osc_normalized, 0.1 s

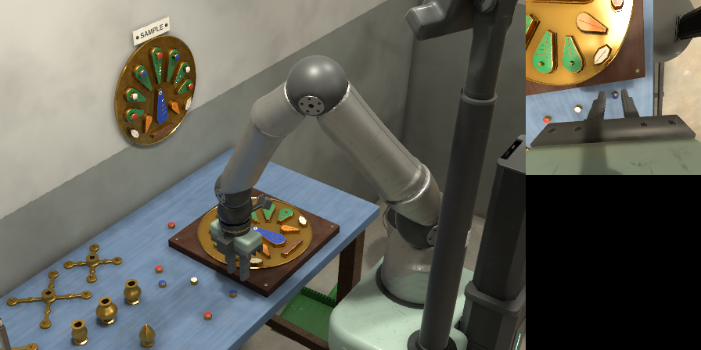R 394 143 57, -1 -3 -100, -100 8 1, 28. Camera -382 1093 1124, 50 -67 -55, -80 -60 0

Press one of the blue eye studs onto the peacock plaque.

[0.001, 0.023, -0.029, 0.017, -0.009, 0.029, 0.49]
